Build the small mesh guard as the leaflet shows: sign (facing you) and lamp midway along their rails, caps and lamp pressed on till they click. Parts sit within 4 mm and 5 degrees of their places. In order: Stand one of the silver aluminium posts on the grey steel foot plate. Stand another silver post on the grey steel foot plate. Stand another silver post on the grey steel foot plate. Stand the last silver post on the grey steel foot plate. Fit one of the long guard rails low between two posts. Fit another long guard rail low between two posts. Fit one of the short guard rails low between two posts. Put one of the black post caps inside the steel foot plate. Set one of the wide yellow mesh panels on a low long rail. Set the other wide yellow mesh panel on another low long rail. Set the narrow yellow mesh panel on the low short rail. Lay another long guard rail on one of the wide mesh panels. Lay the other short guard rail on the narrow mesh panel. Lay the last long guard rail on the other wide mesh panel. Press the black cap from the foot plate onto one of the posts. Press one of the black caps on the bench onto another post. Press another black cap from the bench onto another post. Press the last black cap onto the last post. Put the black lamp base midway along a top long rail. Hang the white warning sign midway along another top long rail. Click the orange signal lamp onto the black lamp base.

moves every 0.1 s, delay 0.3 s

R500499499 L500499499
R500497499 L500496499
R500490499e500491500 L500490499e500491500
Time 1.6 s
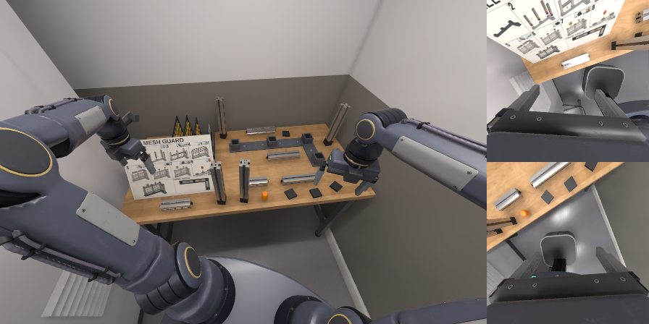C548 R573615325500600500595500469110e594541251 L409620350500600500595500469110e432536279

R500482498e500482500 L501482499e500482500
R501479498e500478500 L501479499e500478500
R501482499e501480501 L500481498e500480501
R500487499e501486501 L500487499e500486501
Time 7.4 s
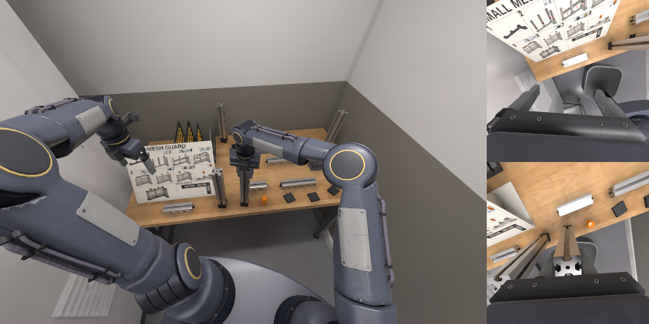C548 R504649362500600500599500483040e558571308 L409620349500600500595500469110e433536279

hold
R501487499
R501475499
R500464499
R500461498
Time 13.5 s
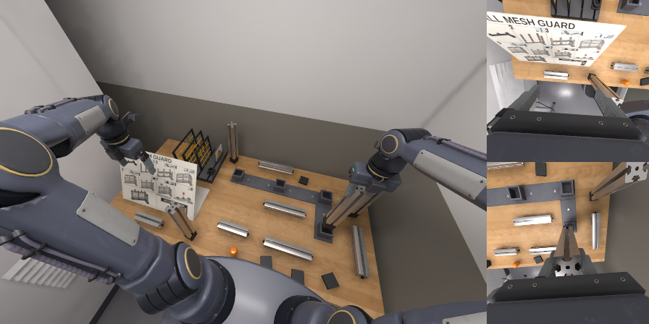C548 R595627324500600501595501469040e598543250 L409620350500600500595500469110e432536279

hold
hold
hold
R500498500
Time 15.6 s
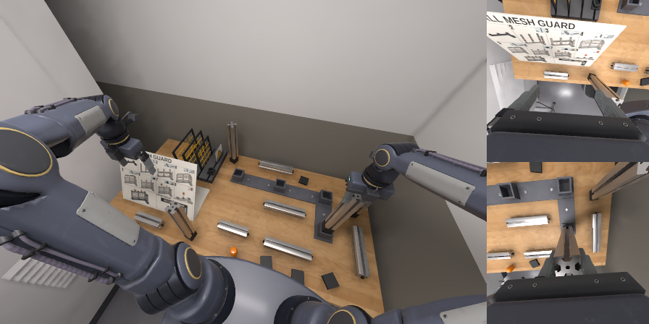C548 R595637324500600501595500470040e600545252 L409620350500600500595500469110e432536279

R500506499
R500514499
R500515499
R500513499
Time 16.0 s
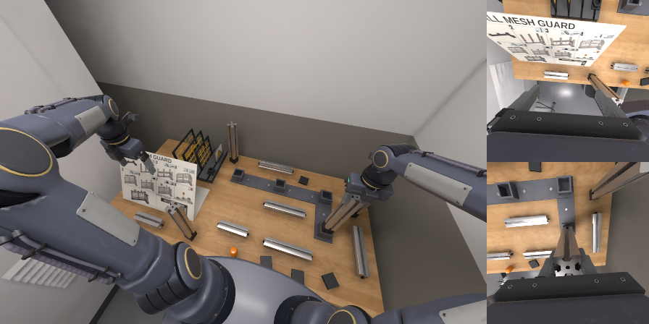C548 R595638324500600500595500470040e601545253 L409620350500600500595500469110e432536279

R499511499
R499508499
R500504499
hold
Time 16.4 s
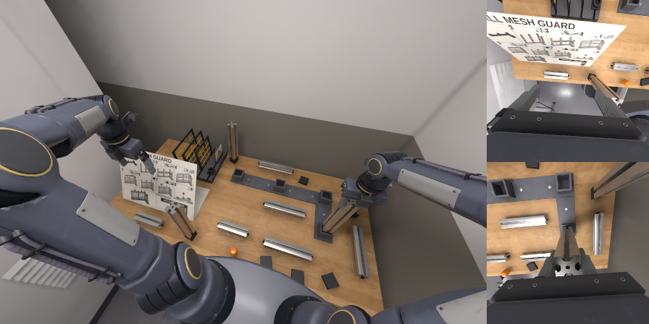C548 R595645323500600500595500470040e602547255 L409620350500600500595500469110e432536279

hold
hold
R499502499500500500525
hold
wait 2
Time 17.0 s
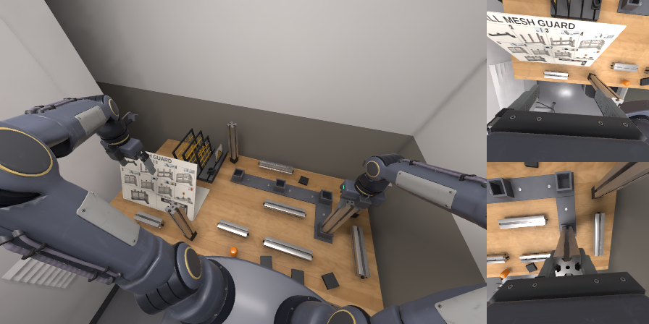C548 R595647324500600500595500470040e603547257 L409620350500600500595500469110e432536279

hold
hold
hold
hold
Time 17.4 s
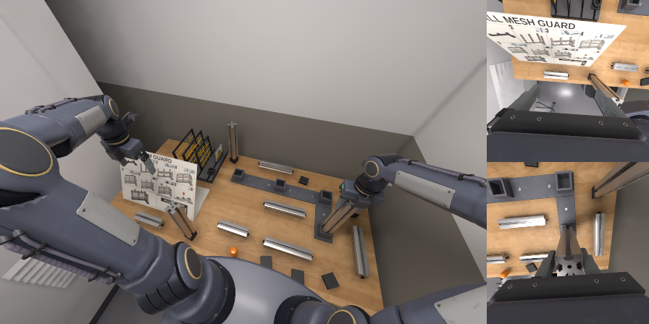C548 R595647324501600500595500470055e603548257 L409620350500600500595500469110e432536279

hold
hold
hold
hold
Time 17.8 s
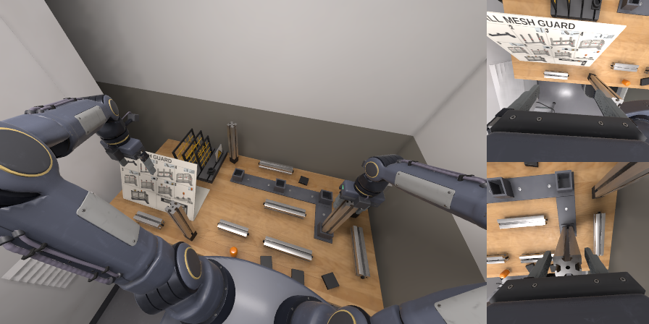C548 R595648323500600500595500470065e603548257 L409620350500600500595500469110e432536279

R500482499
R501464499500500500510
R505456501e494492484
R511457505e498496489
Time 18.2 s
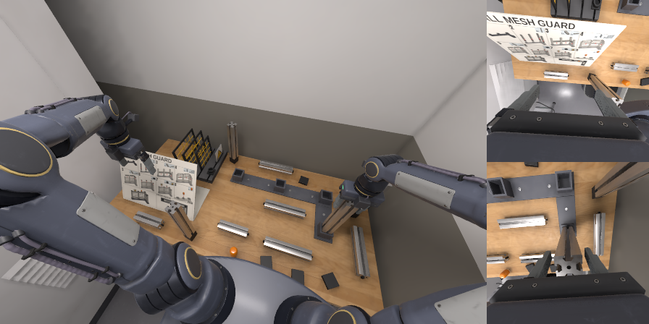C548 R595648323500600500595500470065e603548257 L409620350500600500595500469110e432536279

R526471513500499501500
R539486520500498501500
R546495523499498500500
R547496524500498499500
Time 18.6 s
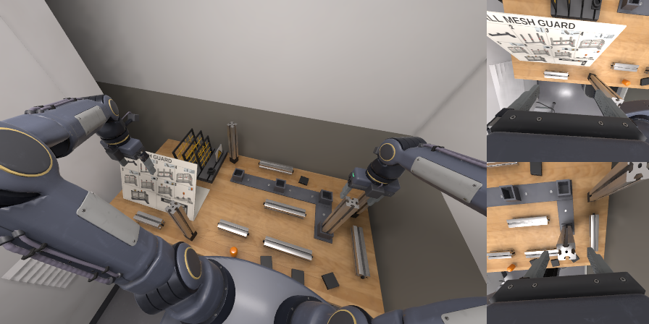C548 R597632324501600501595500470075e600544251 L409620350500600500595500469110e432536279

R546496524500497499500
R547497524
R544500523500498500500
R541504522
